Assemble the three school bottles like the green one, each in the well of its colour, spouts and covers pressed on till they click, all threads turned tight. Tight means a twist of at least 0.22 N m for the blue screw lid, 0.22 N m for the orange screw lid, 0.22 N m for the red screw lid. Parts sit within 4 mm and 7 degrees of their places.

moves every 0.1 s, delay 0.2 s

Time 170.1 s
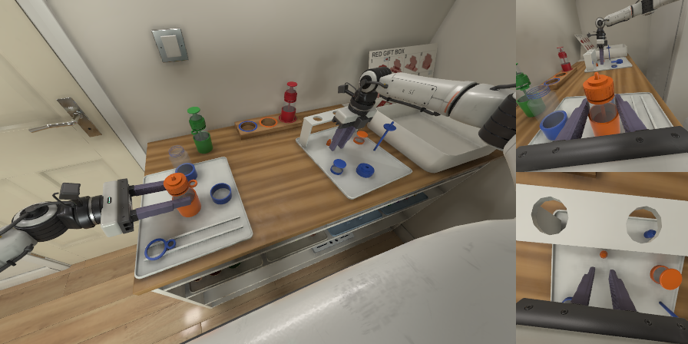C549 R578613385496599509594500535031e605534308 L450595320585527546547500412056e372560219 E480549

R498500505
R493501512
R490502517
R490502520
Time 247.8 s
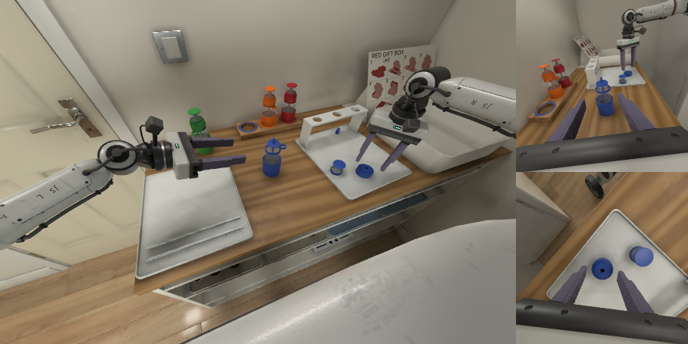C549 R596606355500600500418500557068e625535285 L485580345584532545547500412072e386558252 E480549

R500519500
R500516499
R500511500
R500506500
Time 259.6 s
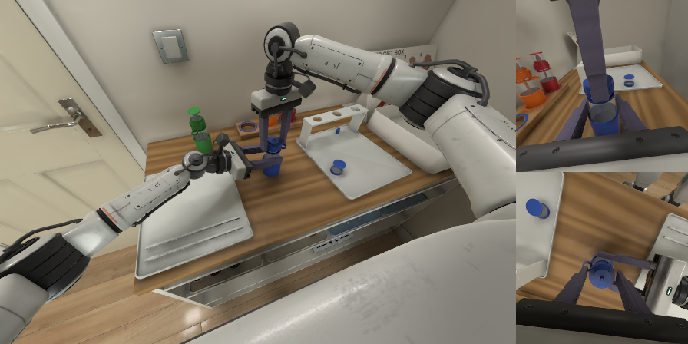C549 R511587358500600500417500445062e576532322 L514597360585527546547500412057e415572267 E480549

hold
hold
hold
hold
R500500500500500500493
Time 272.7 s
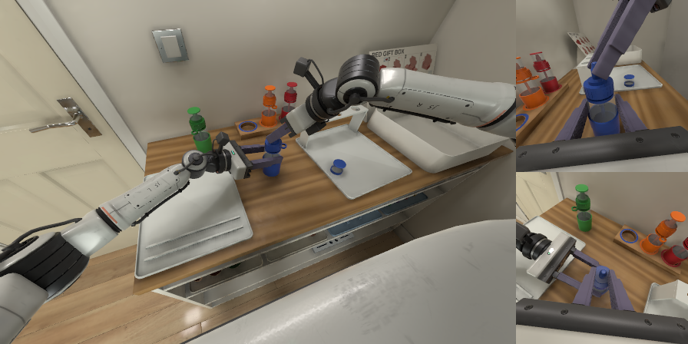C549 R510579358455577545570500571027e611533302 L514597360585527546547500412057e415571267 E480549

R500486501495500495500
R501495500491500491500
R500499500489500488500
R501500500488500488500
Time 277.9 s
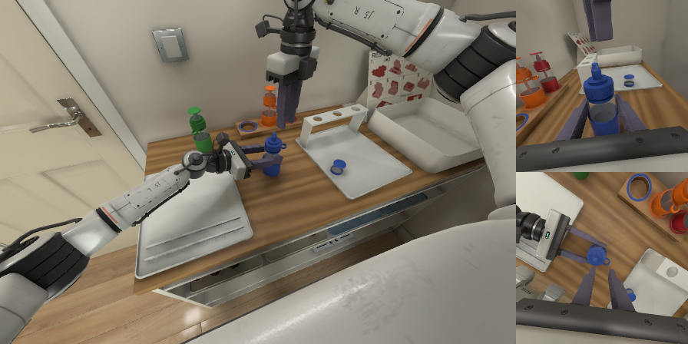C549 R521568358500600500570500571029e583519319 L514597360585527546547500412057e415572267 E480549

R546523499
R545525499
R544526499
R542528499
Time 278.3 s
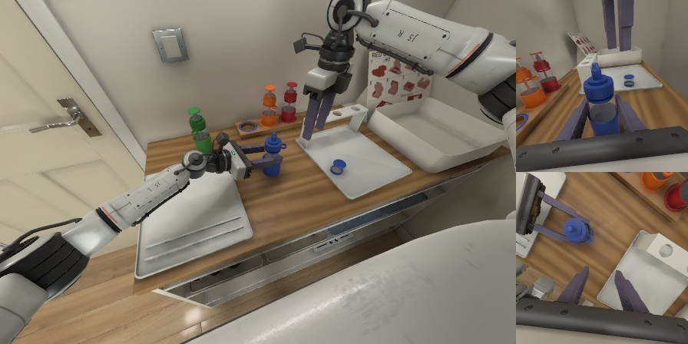C549 R545577357500600500570500571058e603526309 L514597360585527546547500412057e415571267 E480549

R540529499
R537531500
R532532500
R521528500
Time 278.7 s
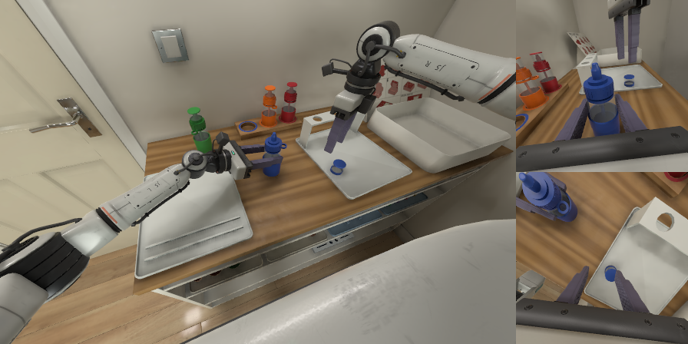C549 R563590357500600500570500571058e614531300 L514597360585527546547500412057e415571267 E480549

R511521500
R505512500
hold
hold
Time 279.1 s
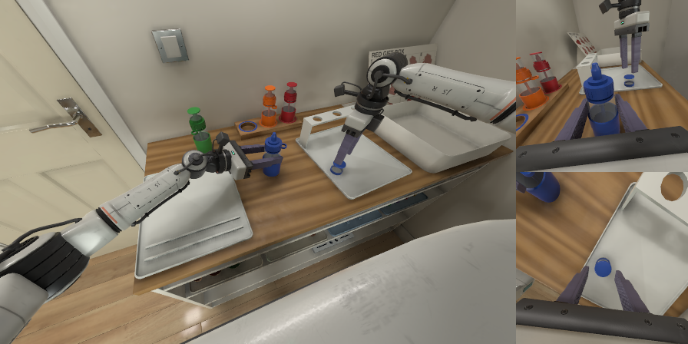C549 R571601357500600500570500571058e617533297 L514597360585527546547500412057e415572267 E480549

hold
R499508500
R498517500
R499520500e500501501
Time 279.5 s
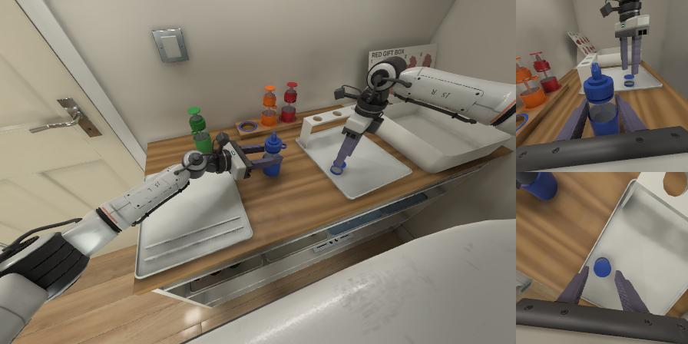C549 R572603357500600500570500571058e617534297 L514597360585527546547500412057e415572267 E480549

R500519500e499500501
R499515501
R499512500
R500506500
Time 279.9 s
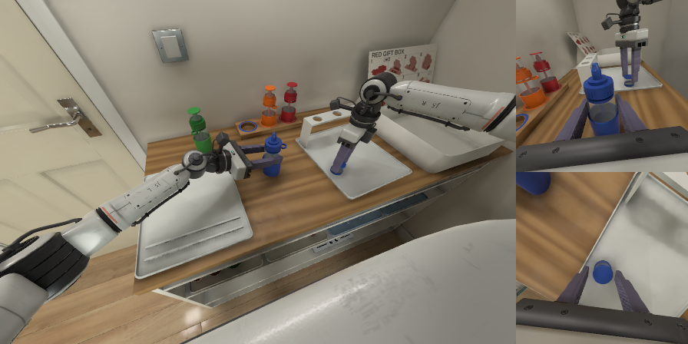C549 R571611357500600500570500571058e616535297 L514597360585527546547500412057e415572267 E480549

hold
R500500500
R500500500500500500477
hold
hold
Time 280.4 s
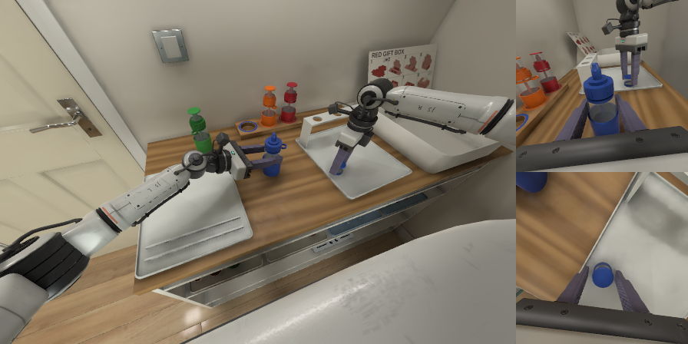C549 R571613357500600500570500571058e616535297 L514597360585527546547500412057e415572267 E480549

hold
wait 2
R500500500500500500491
hold
hold
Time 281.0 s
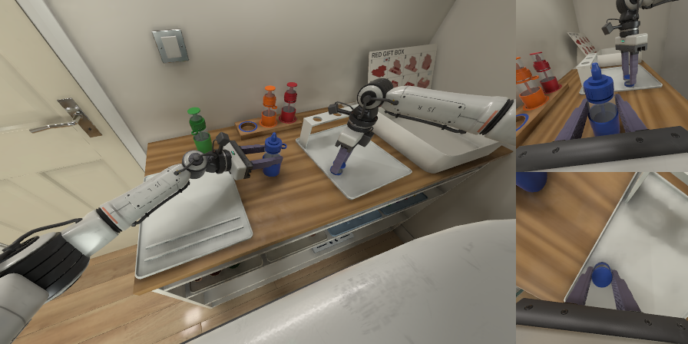C549 R571613357500600500570500571040e616535297 L514597360585527546547500412057e415572267 E480549

R499488500
R496475500500499500504
R486466500500497500500
R475462500500496500500
R467461500500495500500
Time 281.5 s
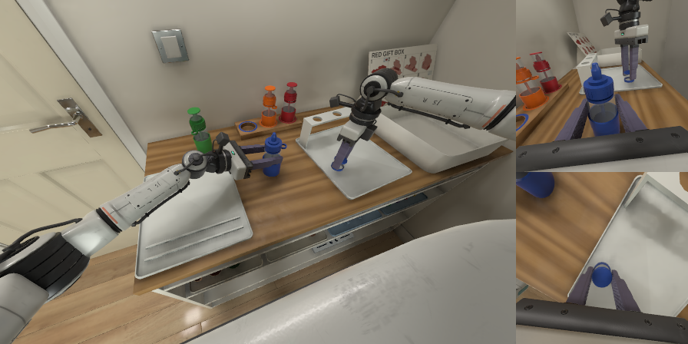C549 R568603357500600500568500573040e615533298 L514597360585527546547500412057e415572267 E480549

R463463500499494500500
R461466500499495500500
R459467500500495500500e473484521
R457469501500495500500
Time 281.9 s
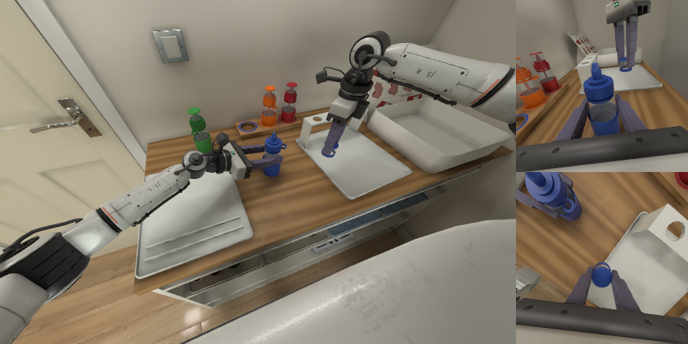C549 R552587357500600500563500578040e607529306 L514597360585527546547500412057e415572267 E480549

R456470500500495500500
R456473500500495500500
R455475501500495500500
R454480500500495500500
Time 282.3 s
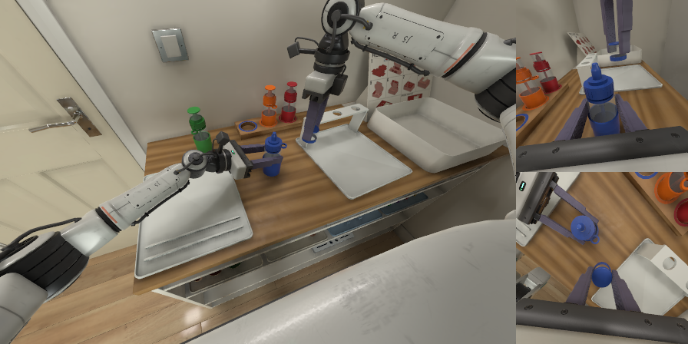C549 R535574357500600500557500582040e597523313 L514596360585527546547500412057e415571267 E480549

R456485500500495500500
R467497501500496501500
R479507501
R490507500501499500500
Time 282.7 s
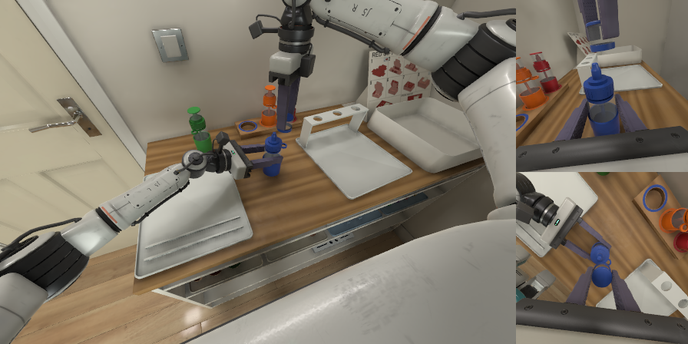C549 R516566357501600499550500586040e579518320 L515596360585527546547500412057e415571267 E480549

hold
R500500500
hold
hold
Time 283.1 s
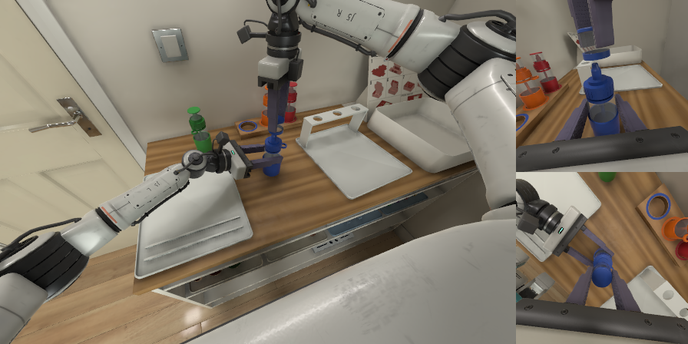C549 R512568357501600500549500587040e575519321 L514596360585527546547500412057e415571267 E480549

hold
R498505501499500501500
R496510502499500502500
R497514501501500504500
R501515500504500506500
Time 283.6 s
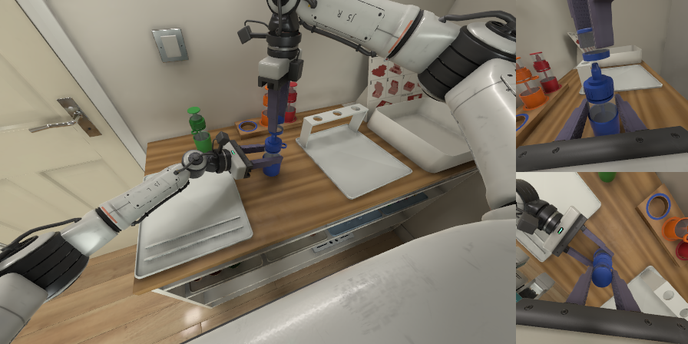C549 R511570358500600499549501587040e575520321 L514596360585527546547500412057e415571267 E480549

R503512499505500508492
R503509498504500508500
R502506499502500506500
R500504500501500503500
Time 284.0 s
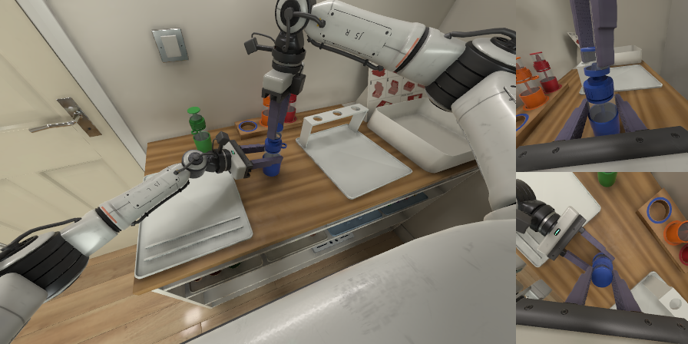C549 R512576357490599505549501587041e584524319 L514596360585527546547500412057e415571267 E480549

R498503501
R497501502500500499500
R497501501498500496500
R498501501496500493500
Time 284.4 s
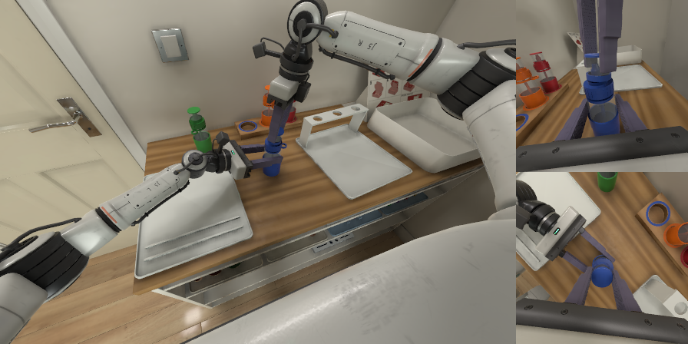C549 R512577358486599506549501587042e585525319 L514596360585527546547500412057e415571267 E480549

R498502501495500492500
R499503500496500493500
R499501500498500496500
hold
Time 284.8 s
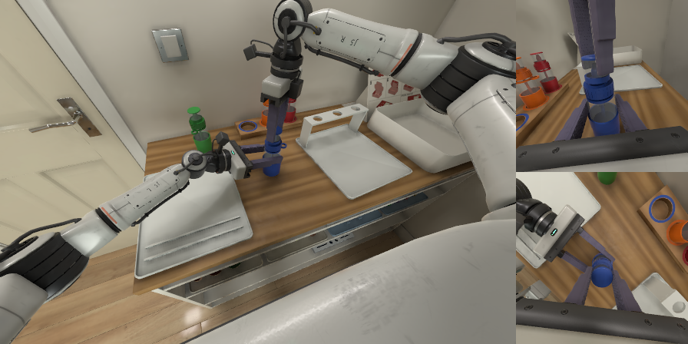C549 R511578358497600500549501587042e577524322 L514596360585527546547500412057e415571267 E480549

R500500499
hold
R500501500
R500505500
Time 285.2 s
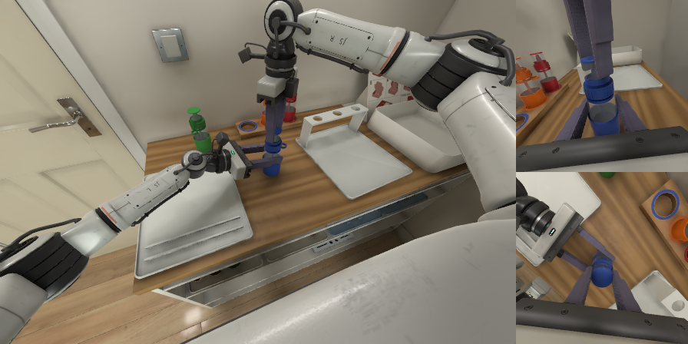C549 R511578358499600499549501587042e576523322 L514596360585527546547500412057e415571267 E480549

R500509499
R500512499
R500515500
R500515499
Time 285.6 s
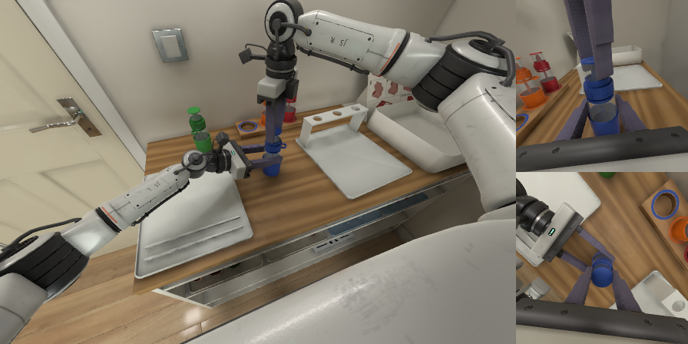C549 R511579358499600500549500587042e576524322 L514597360585527546547500412057e415572267 E480549

R500514499
R500508499
R500502499
R499501499
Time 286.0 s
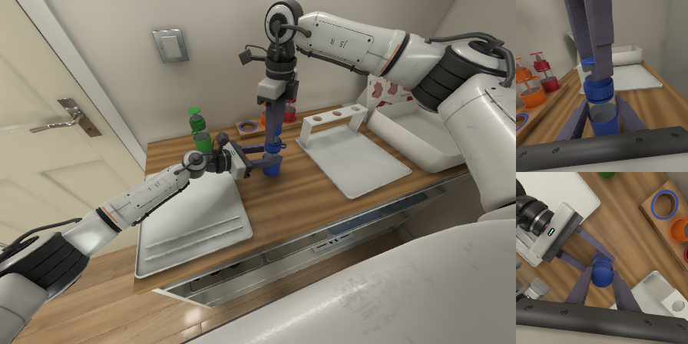C548 R511579359499600500549500587042e576524322 L514597360585527546548500412057e415571267 E480549

hold
hold
R500501499499500500514 L500500500500500500515
hold
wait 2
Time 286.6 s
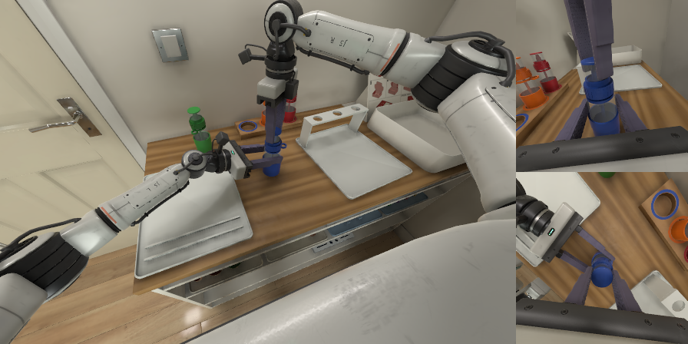C549 R511579358500600500550500587042e576524322 L514596360585527546547500412057e415571267 E480549

hold
hold
R500493500 L495499498
R500482500 L486496493
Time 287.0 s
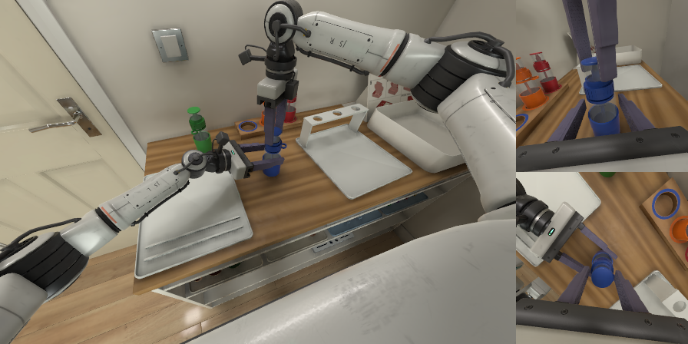C549 R511579358499600499550501587056e576524322 L514596360585527546547500412072e415571267 E480549

R499472501501499502500 L475491490500499500500
R498466501504497506500 L466487492500497500500
R498465502506495510500e518488493 L463484504500493500500e471482491
R498466502506494513500 L467481522500490501500e483476501
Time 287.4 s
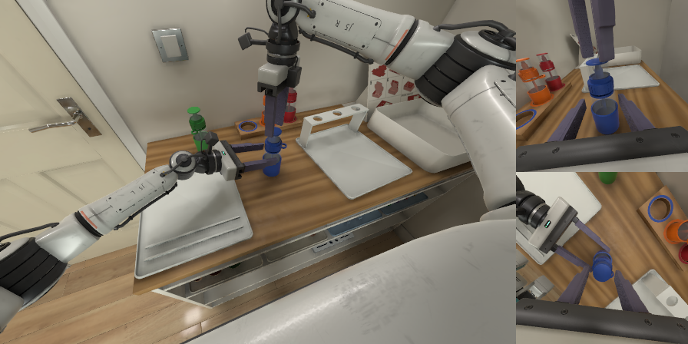C549 R511568358495600502548501588056e577520321 L504593356584527548550500413072e405569263 E480549

R500468502506494515516 L471480536499489501500
R501469501507494516500 L474481542499488501500
R503480501507494515500 L476480543499487501500
R505502500506494515500 L476480543499487501500
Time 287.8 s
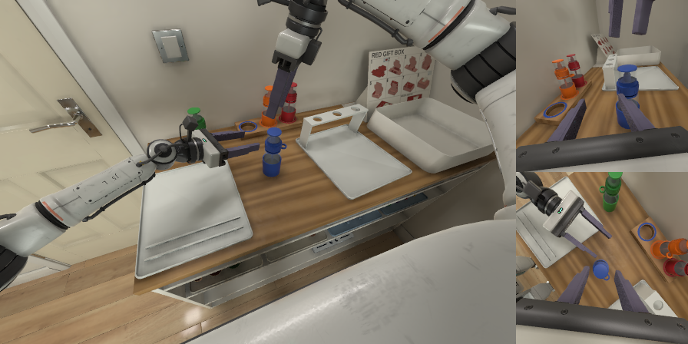C549 R510555359476597510540501592056e585518318 L492586368576528559562500421072e401562264 E480549

R505520500505493516500 L476481544500488501500
R502527500505493516500 L477482544500488501500
R499528500504494516500 L476481543499487501500
R497529499504494516500 L474480542499487500500
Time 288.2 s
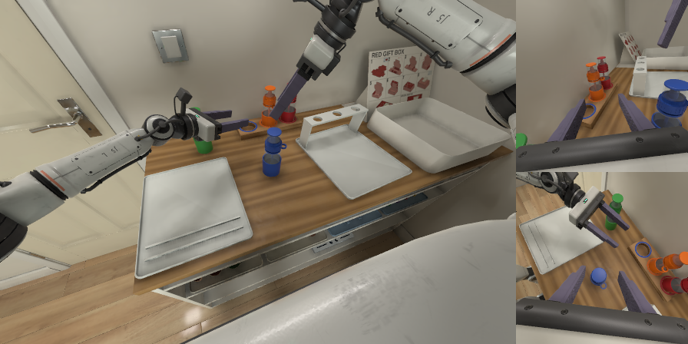C549 R512559359450585515529500596072e604528309 L480576389561530573577500436072e407549272 E480549

R497529499504493516500 L472480538500487500500
R497528499503493516500 L469480530500488501500
R498529500503495514500 L471483517500490501500
R499531501502497509500 L478490500500492501500
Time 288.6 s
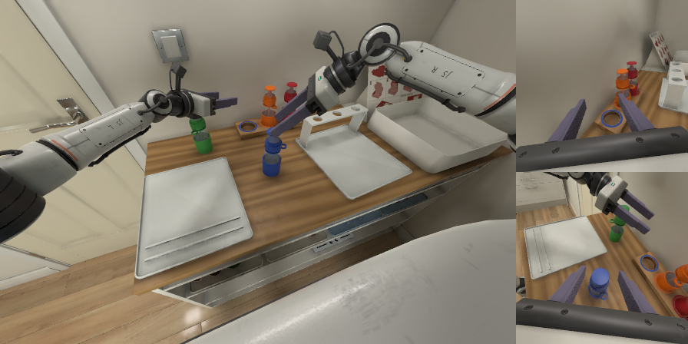C549 R511571358432572514521500598072e612535302 L470568404548531582586500449072e414543277 E480549

R499530500501498505500 L485497492499495500500
R499526499 L493500494499498500500
R500518500
R500508500
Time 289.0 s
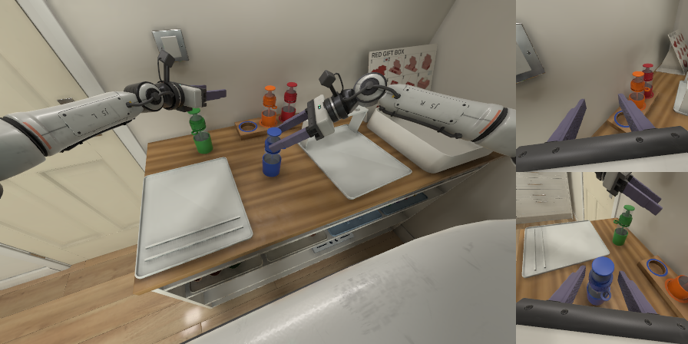C549 R510585359423562513516500599072e616542297 L461564405539532586591500458072e411532276 E480549

hold
hold
hold
R500508499
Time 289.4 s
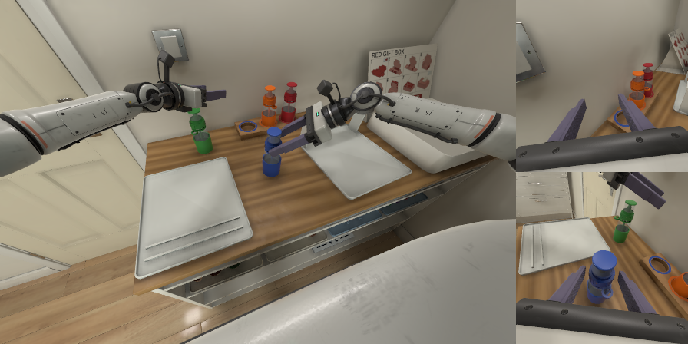C549 R510587359423562513516500599072e616542297 L461564405539532586591500458072e411531276 E480549

R500517498
R501521499
R501520500
R500516499
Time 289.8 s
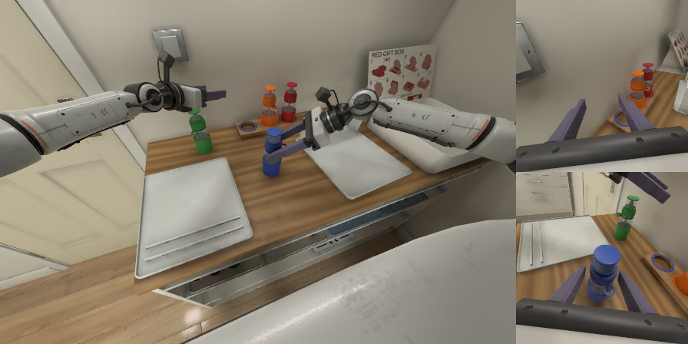C549 R510592358423562513516500599072e616543297 L461564405539532586591500458072e411531276 E480549

R500511500
R500506500
R500502500
hold
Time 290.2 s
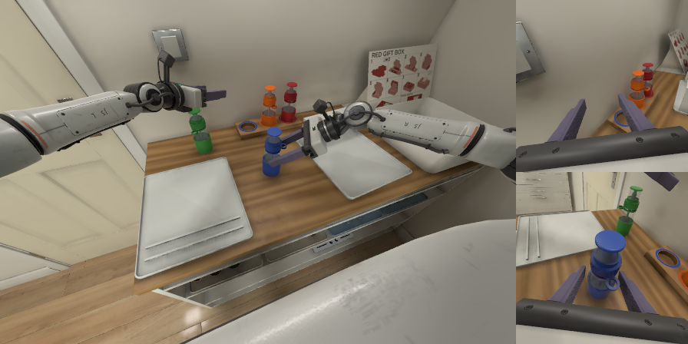C549 R510598358423562513516500599072e615545297 L461564405539532586591500458072e411531276 E480549

R500500500500500500478
hold
hold
hold
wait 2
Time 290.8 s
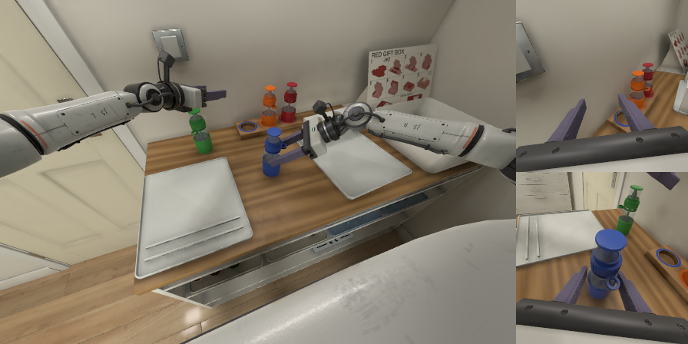C549 R510599358423562513516500599056e615545297 L461564405539532586591500458072e411531276 E480549

hold
R500500500500500500490
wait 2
R500487502500502500500e502491500
R498475507500504500500
R492468520500509500500
R486468534500513500500
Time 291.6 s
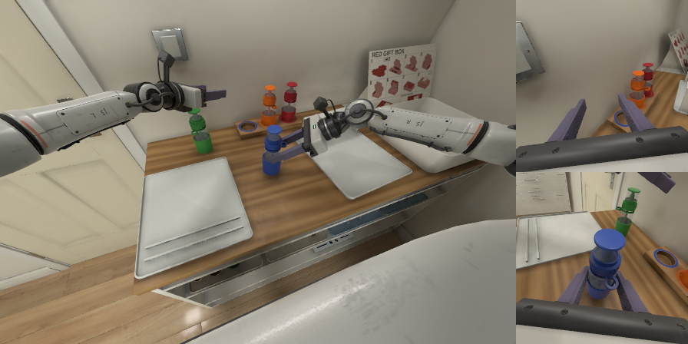C549 R510594359423562514518500598056e615544297 L461564405539532586591500458072e411531276 E480549

R483472545500515500500
R482477549500516501500
R481481550501516501500
R481484551501516500500 L500500500
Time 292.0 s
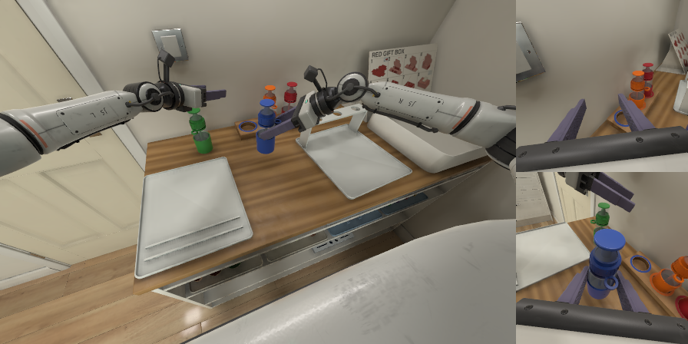C549 R503581377428562531540501592056e607540306 L461564405539532586591500458072e411531276 E480549

R481488552500516500500
R481491553501517500500
R481495553501517500500
R481500551501516500500e451493520
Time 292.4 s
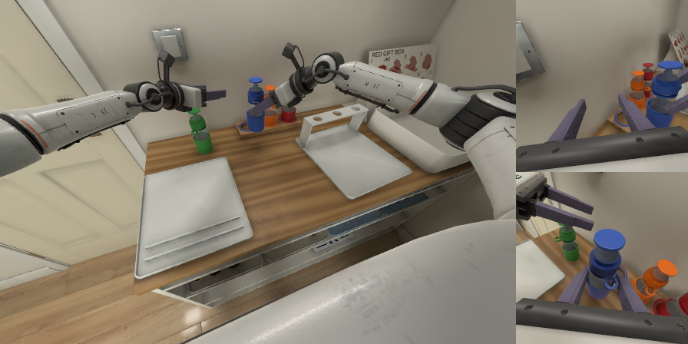C549 R496575397436563545558501581056e595539314 L461564405539532586591500458072e411531276 E480549

R484513543501514500500
R489526532501512500500
R496531518501507500500
R500526506
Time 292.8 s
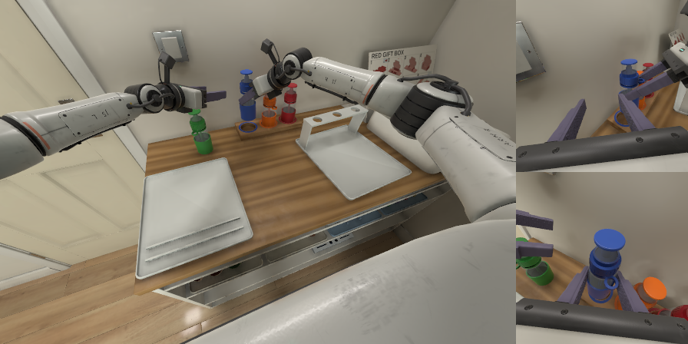C549 R488579418448563558575501566056e575538322 L461565405539532586591500458072e411532276 E480549

R501515500500501500500
hold
hold
hold
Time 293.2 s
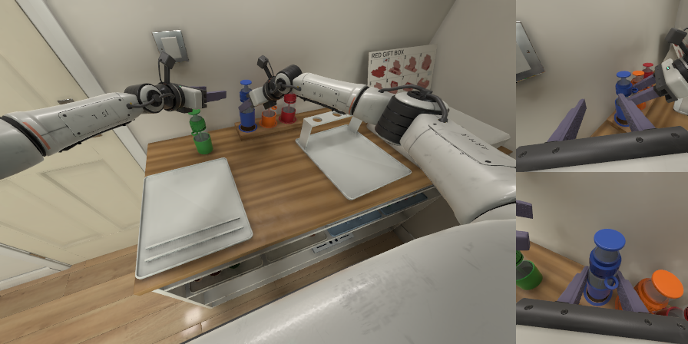C549 R487588421451562561578501563056e570542323 L461565405539532586591500458072e411532276 E480549

R500505499
R500510498
R500512499
R500511500
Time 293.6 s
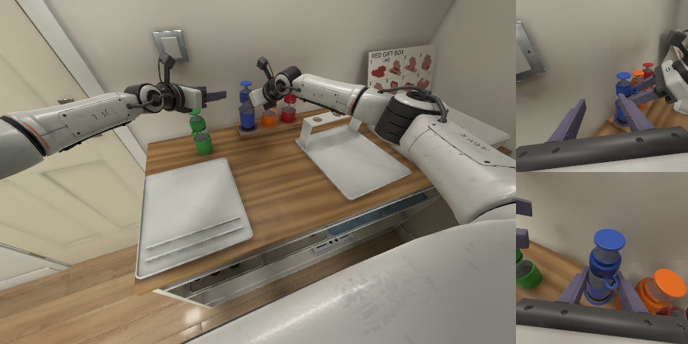C549 R487589420451562561578501563056e570542323 L461565405539532586591500458072e411532276 E480549

R500510500
R500509500
R500508500
R500507499
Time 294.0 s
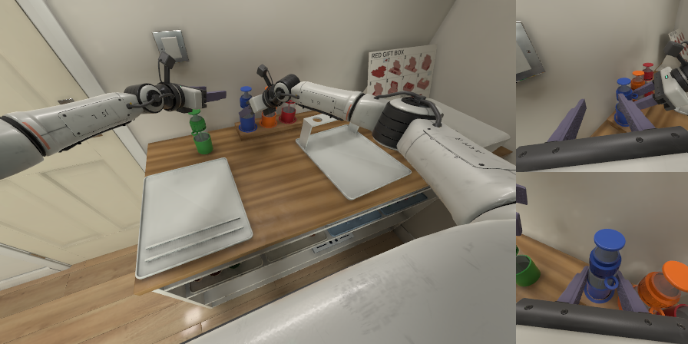C549 R487594420451562561578501563056e569545323 L461565405539532586591500458072e411532276 E480549

R500504499
R500502500
R500501500
hold
